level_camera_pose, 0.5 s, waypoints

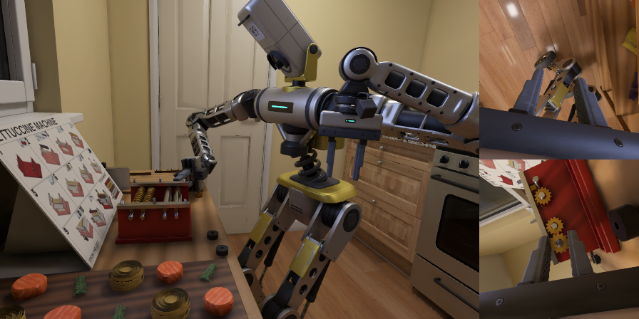R -170 271 830, -29 9 -95, 17 99 4, 23. L 218 144 569, 0 100 0, -95 0 30, 40. Base. Camera 341, 1 22 98, 100 -5 0
R458568457471509405517599504023 L555536392500600500405500530040 B500500500

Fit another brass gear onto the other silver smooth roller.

R458568454471508405517599503000
